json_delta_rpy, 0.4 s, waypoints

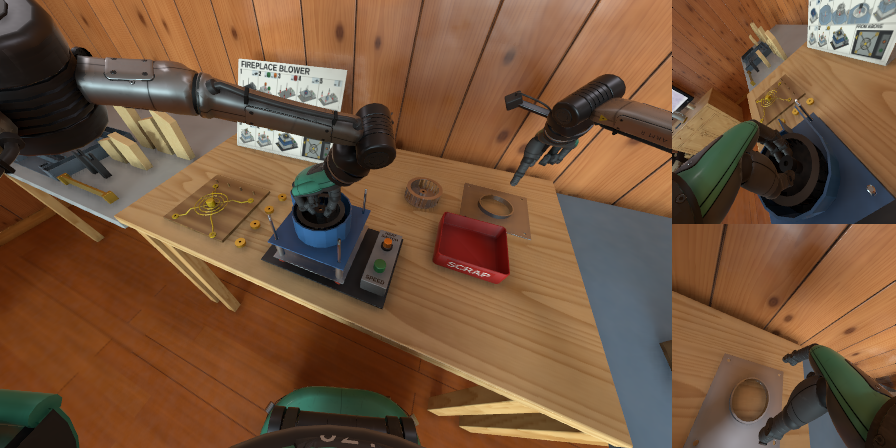R 650 -430 137, -1 -1 -100, 77 -63 0, 96, tips 15 -12 123, 23 102 125, 6 107 125, -10 40 66, -21 39 60. L 479 65 141, 2 -1 -100, -39 -92 0, 17, tips 13 -31 124, 24 -63 125, 6 -62 124, -10 -42 56, -22 -41 51. Base. Head 4 41. Camera 143 6 481, 65 5 -75, 7 -100 -1

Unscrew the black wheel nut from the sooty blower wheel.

{"right": {"position": {"x": 0.1, "y": 0.0, "z": 0.0}, "grip": 0.99, "index": {"index_x": 1.1, "index_y": 3.0, "index_z": -1.1}, "middle": {"middle_x": 0.0, "middle_y": -0.1, "middle_z": 0.1}, "ring": {"ring_x": -0.1, "ring_y": 0.4, "ring_z": 0.2}, "little": {"little_x": 0.3, "little_y": -0.1, "little_z": 0.0}}, "left": {"position": {"x": -1.0, "y": 0.3, "z": 0.3}, "rotation": {"roll": 0.3, "pitch": 0.4, "yaw": 14.7}, "grip": 0.02, "thumb": {"thumb_x": 5.1, "thumb_y": -16.6, "thumb_z": -5.0}, "index": {"index_x": -1.2, "index_y": 9.2, "index_z": -3.0}, "middle": {"middle_x": 0.0, "middle_y": 4.9, "middle_z": -2.0}, "ring": {"ring_x": -0.1, "ring_y": -0.6, "ring_z": -0.7}, "little": {"little_x": 0.5, "little_y": 0.4, "little_z": 0.3}}, "base": {"forward": 0.1, "left": 0.0, "turn_left": 0.0}}
